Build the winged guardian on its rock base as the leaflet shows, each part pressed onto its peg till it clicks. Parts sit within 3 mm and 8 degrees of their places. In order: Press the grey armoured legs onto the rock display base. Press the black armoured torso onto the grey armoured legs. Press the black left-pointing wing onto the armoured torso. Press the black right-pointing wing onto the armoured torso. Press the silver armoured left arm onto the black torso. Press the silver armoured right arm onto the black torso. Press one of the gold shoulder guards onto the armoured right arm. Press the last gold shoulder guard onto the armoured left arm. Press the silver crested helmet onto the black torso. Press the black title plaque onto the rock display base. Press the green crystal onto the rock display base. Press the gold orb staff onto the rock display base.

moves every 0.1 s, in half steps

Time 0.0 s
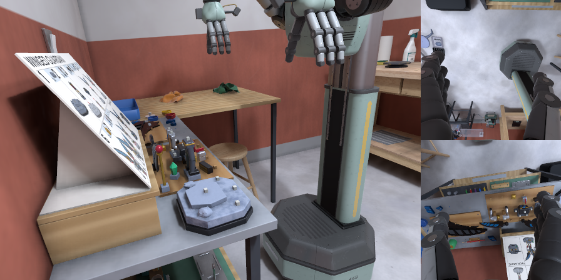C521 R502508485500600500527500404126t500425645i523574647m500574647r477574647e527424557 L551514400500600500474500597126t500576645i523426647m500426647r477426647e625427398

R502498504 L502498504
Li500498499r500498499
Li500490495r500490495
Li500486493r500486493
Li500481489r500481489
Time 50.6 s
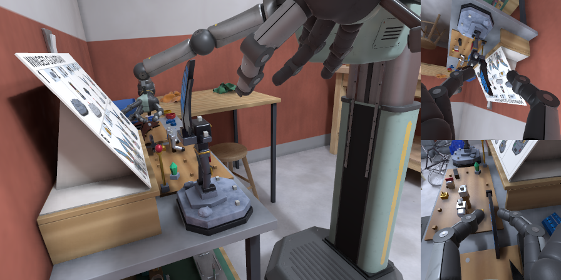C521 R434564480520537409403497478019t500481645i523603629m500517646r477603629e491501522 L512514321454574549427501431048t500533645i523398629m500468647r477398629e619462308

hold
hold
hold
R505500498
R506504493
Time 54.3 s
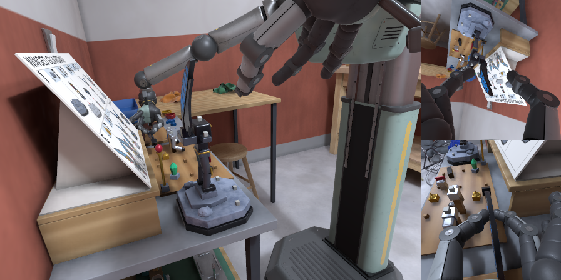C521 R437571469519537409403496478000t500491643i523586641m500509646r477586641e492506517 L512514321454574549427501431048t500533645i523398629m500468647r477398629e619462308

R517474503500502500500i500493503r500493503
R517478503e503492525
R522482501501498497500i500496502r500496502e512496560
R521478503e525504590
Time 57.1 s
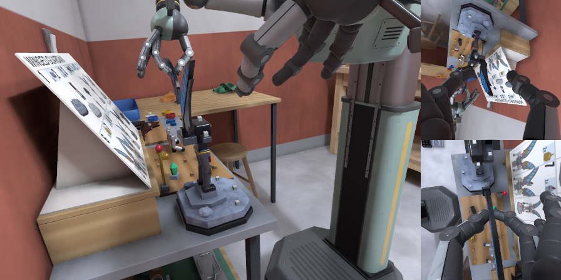C521 R474515407501591459405489472000t500491643i523577645m500509646r477577645e489458508 L512514321454574549427501431048t500533645i523398629m500468647r477398629e619463308

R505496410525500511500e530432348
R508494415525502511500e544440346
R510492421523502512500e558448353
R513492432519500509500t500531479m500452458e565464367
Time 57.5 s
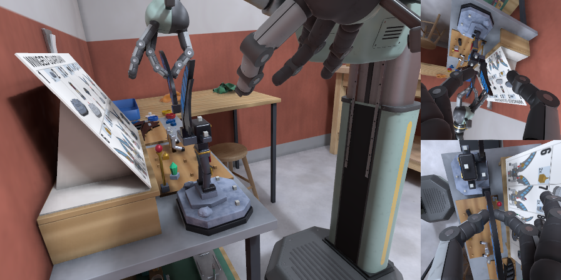C521 R475515388494597477405487471000t500491643i523577645m500509646r477577645e498444477 L512514321454574549427500431048t500533645i523398629m500468647r477398629e619463308

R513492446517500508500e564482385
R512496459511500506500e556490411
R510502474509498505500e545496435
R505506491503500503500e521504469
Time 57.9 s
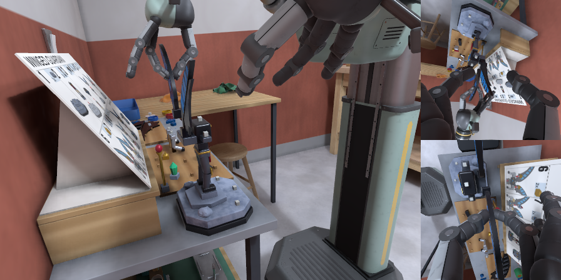C521 R478515378490599487406486469000t500491643i523577645m500509646r477577645e510441458 L512514321454574549427501431048t500533645i523398629m500468647r477398629e619463308

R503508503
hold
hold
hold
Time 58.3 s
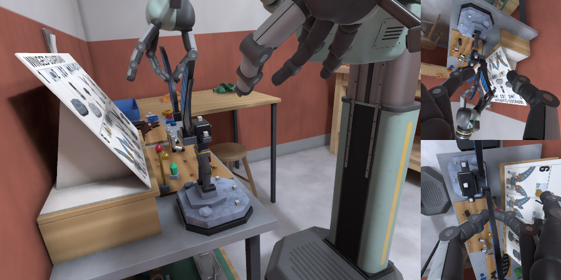C521 R478516378490599488406486470000t500491643i523577645m500509646r477577645e510441457 L512514321454574549427501431048t500533644i523398629m500468647r477398629e619463308

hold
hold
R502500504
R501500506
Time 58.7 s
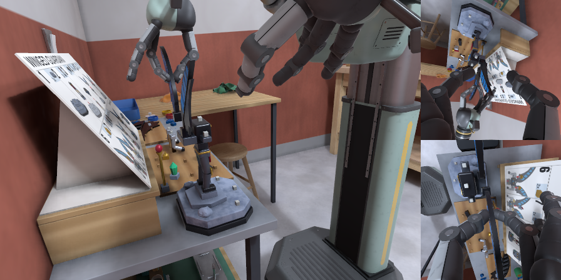C521 R478516377490599488406486469000t500491643i523577645m500509646r477577645e510441457 L512514321454574549427501431048t500533645i523398629m500468647r477398629e619463308

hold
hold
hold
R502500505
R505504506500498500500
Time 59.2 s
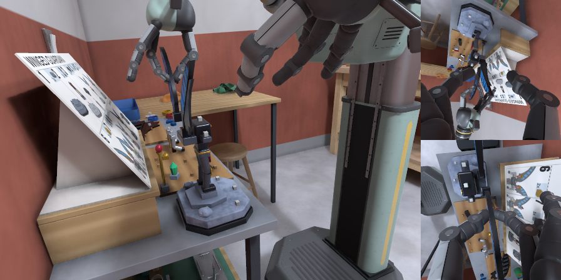C521 R478516378490599488406486469000t500491643i523577645m500509646r477577645e510441458 L512514321454574549427501431048t500533645i523398629m500468647r477398629e619463308

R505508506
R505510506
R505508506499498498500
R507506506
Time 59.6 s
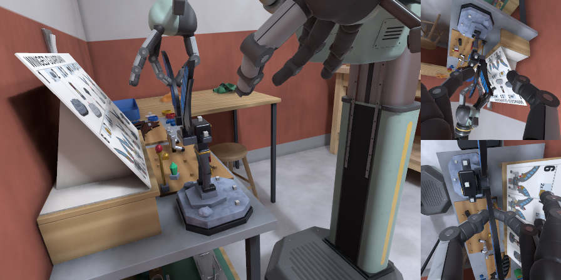C521 R479519378490599487406487468000t500491643i523577645m500509646r477577645e509442459 L512514321454574549427501431048t500533645i523398629m500468647r477398629e619463308

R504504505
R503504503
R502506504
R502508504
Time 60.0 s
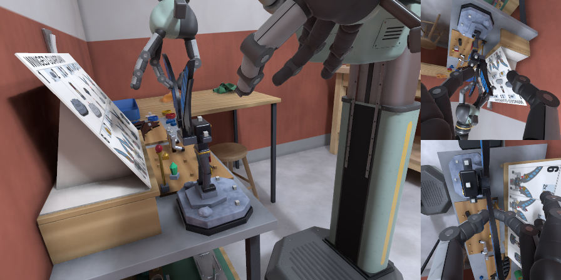C521 R479520378491599487406487468000t500491643i523577645m500509646r477577645e508443459 L512514321454574549427501431048t500533645i523398629m500468647r477398629e619463308

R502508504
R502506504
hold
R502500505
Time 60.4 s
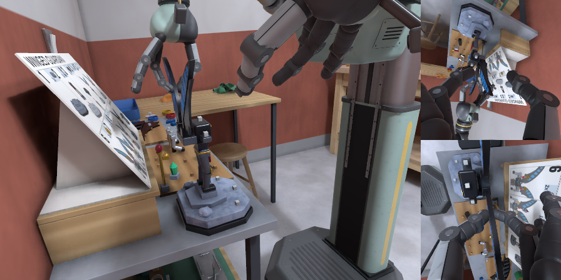C521 R479522378491599487406487468000t500491643i523577645m500509646r477577645e508444459 L512514321454574549427501431048t500533645i523398629m500468647r477398629e619463308

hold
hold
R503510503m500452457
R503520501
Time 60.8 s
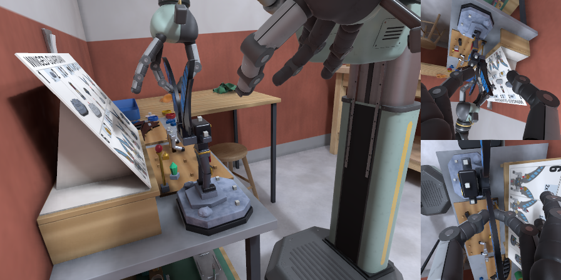C521 R479522379490599487406487468000t500491643i523577645m500509646r477577645e507444459 L512514321454574549427501431048t500533645i523398629m500468647r477398629e619463308

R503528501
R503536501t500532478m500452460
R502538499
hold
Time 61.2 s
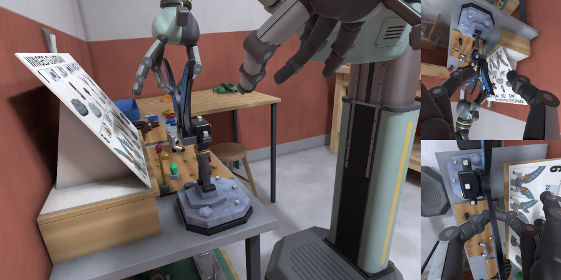C521 R479523379489598486406485468000t500493642i523577645m500510645r477577645e507445459 L513514322454574549427500431048t500533645i523398629m500468647r477398629e618463308

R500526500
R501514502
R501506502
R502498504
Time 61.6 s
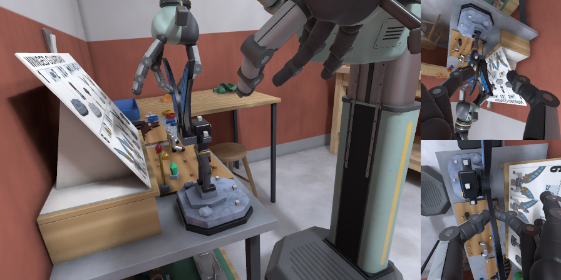C521 R479523378490599487406486468000t500492642i523577645m500510645r477577645e507445459 L512514321454574549427501431048t500533645i523398629m500468647r477398629e618463308

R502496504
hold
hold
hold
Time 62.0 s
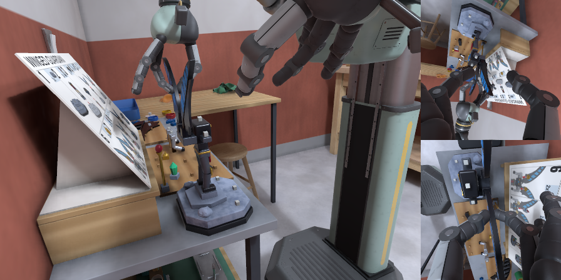C521 R479522378490599487406487468000t500492643i523577645m500510645r477577645e507444459 L512514321454574549427501431048t500533645i523398629m500468647r477398629e619463308

R502500504t500525485m500461473
R502502504t500509496m500485494
Rt500499500m500499500 L502498504
Rm500500499
Rm500500499
Rt500500499
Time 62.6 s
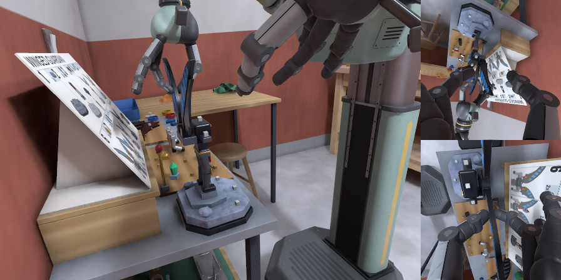C521 R479522378491599487406487468005t500490643i523577645m500512646r477577645e507444459 L512514321454574549427501431048t500533645i523398629m500468647r477398629e619463308

R502502504t500497500m500502500
R502500504t500492500i500508496m500506500r500508496
R502492504t500488502i500514492m500509501r500514492
R502478504t500491502i500517490m500506501r500517490
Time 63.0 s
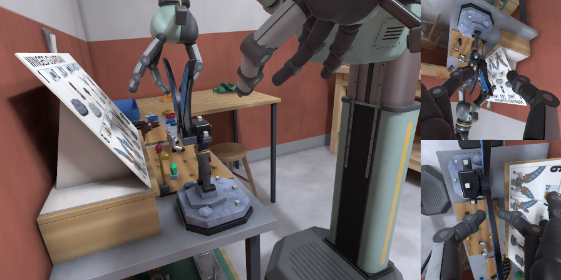C521 R479522378491599487406487468020t500481644i523587640m500519646r477587640e507444459 L512514321454574549427501431048t500533645i523398629m500468647r477398629e619463308

R502460505t500495501i500513491r500513491e516478493
R501446508501498502500i500511491r500511491
R499430516500492504500i500508494r500508494
R497422523499484507500
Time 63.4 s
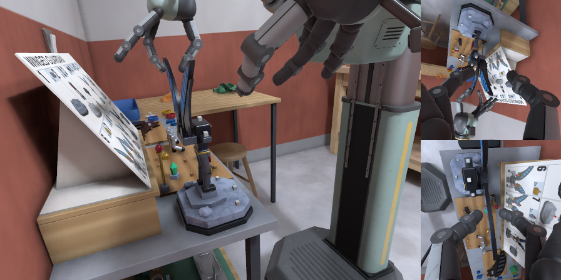C521 R478509380489598487408485464024t500479645i523601630m500520647r477601630e510438460 L512514321454574549427501431048t500533645i523398629m500468647r477398629e619463308

R494422540497476512500i500503498r500503498
R490432555497468517500
R485450568497460521500e485456593
R485474573496454524500e479470604
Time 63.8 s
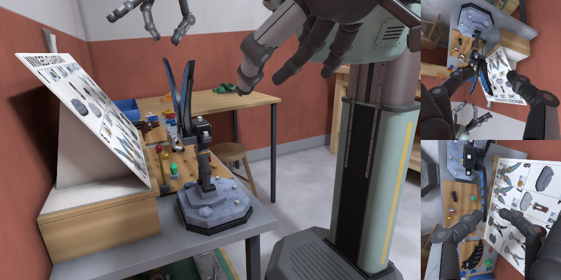C521 R475496392479596480424471442024t500478645i523603629m500520647r477603629e508427476 L512514321454574549427501432048t500533645i523398629m500468647r477398629e619463308

R485494577494452525500e475486615
R486510576496452524500
R485524577496450524500
R484532575496450524500
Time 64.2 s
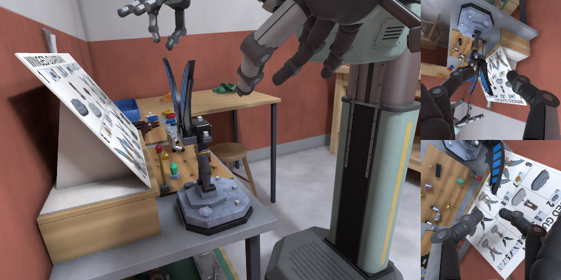C521 R471499407471590467457457421024t500478645i523603629m500520647r477603629e503427502 L512514321454574549427501431048t500533645i523398629m500468647r477398629e619463308

R484540575494452525500
R486544575494454525500e492538609
R485548573496454524500
R486548570496454524500
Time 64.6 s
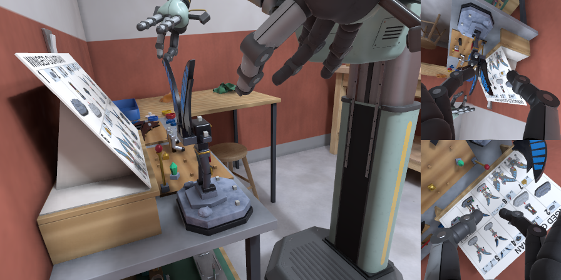C521 R467509423469583452496449414024t500478645i523603629m500520647r477603629e501435527 L512514321454574549427500431048t500533645i523398629m500468647r477398629e619463308

R486552570496454524500
R485554573496454524500
R485554573496454524500e524566592
R484556571496454524500e528562582
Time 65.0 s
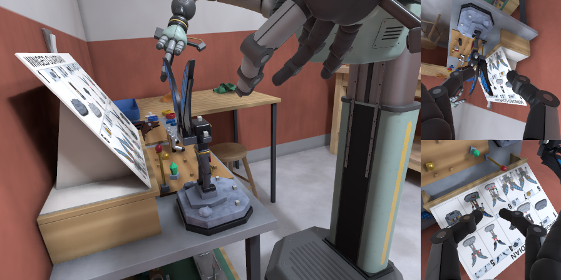C521 R463521437474575440534449421024t500478645i523603629m500520647r477603629e504449549 L512514321454574549427501431048t500533645i523398629m500468647r477398629e619463308

R483556569494454525500e530562572
R483556569496454524500e529570564
R483558569496454524500
R484556567496456524500
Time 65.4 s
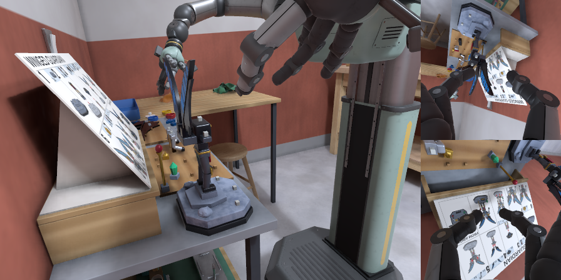C521 R459533451484569429566455440024t500478645i523603629m500520647r477603629e511463563 L512514322454574549427500431048t500533645i523398629m500468647r477398629e619463308

R483558569496454526500e520546528
R484556567496454524500e511542515
R483556565496454524500e502534510
R483556565496454524500
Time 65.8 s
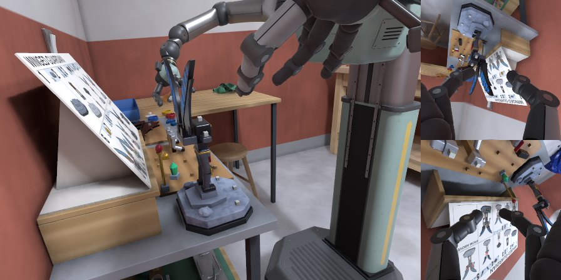C521 R455545465497564424589467469024t500478645i523603629m500520647r477603629e514472568 L512514322454574549427500431048t500533645i523398629m500468647r477398629e619464308

R484556567494454525500
R484556567495454527500
R483554565496454526500e472518471
R483550560497456523500
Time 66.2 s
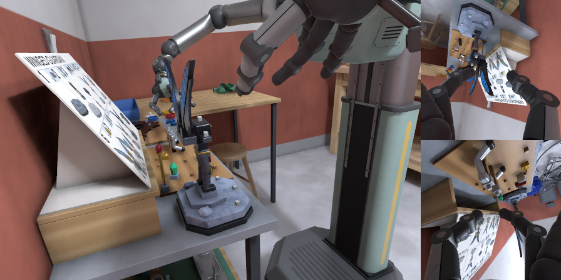C521 R451558479512562422599484503024t500478645i523603629m500520647r477603629e510476565 L512514322454574549427500431048t500533645i523398629m500468647r477398629e619463308

R487544554497460521500
R489538549497464521500e467512462
R493534538498470519500e471516465
R494526525498476514500e475516465
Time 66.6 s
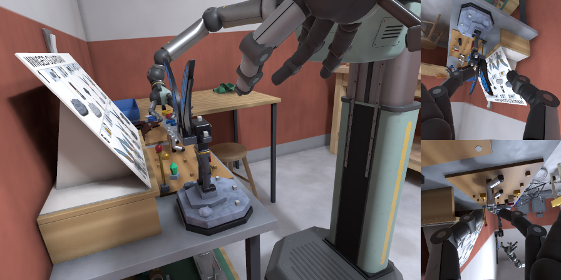C521 R448566489523562425596498528024t500478645i523603629m500520647r477603629e504478557 L512514322454574549427500431048t500533645i523398629m500468647r477398629e619463308

R500518509499484507500e480512472
R504512498e489512485
R503504497501498502500
hold
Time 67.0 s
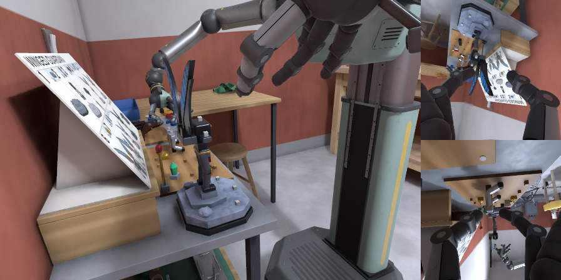C521 R448569489525563426594501533024t500478645i523603629m500520647r477603629e502480554 L512514322454574549427501431048t500533644i523398629m500468647r477398629e619464308

R503498501
hold
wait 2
R500498500
R499498498
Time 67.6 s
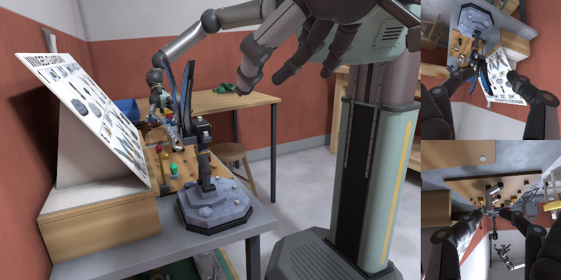C521 R448569489525563426594501533024t500478645i523603629m500520647r477603629e502480554 L512514322454574549427501431048t500533645i523398629m500468647r477398629e619464308

hold
hold
hold
R503500497
R505504491
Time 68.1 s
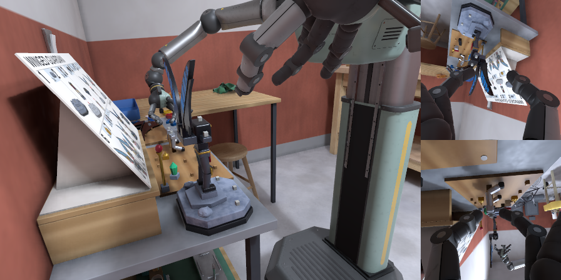C521 R448569488525563426594501533024t500478645i523603629m500520647r477603629e501480554 L512514322454574549427500431048t500533645i523398629m500468647r477398629e619464308

R506512484
R507518477497500499500
R508524470
R511526466
